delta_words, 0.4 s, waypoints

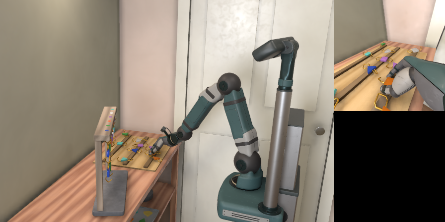R -60 771 1762, -71 70 -11, -7 9 99, 13, tips 15 26 124, 15 66 125, 7 43 69. Base. Camera 798, 1 30 96, 100 -3 0

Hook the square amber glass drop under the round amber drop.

R up 30 near 20 tipaway 4 ccw 5 tipright 2 close 13t500505499i501496499m500500500 B500500500
